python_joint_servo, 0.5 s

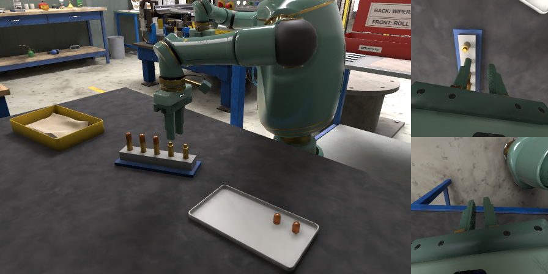R joints 97 59 -69 130 142 -130 49, 420 -238 194, 1 0 -100, -94 35 -1, 16. L joints 43 98 -34 122 122 -97 37, 391 452 134, 1 1 -100, 34 94 2, 32. Torso joints 193. Base. Camera 204 1190 486, 13 -89 -44, -99 -14 0
right.servo_j([1.689, 1.023, -1.197, 2.269, 2.480, -2.268, 0.850])
right.gripper.move(0.016)
left.servo_j([0.743, 1.716, -0.588, 2.122, 2.124, -1.694, 0.639])
left.gripper.move(0.032)
torso.move(0.193)
base.move(0.000, 0.000, 0.000)

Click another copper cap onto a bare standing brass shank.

right.servo_j([1.690, 1.023, -1.198, 2.270, 2.480, -2.268, 0.851])
left.servo_j([0.919, 2.143, -1.048, 2.206, 2.116, -1.256, 0.142])
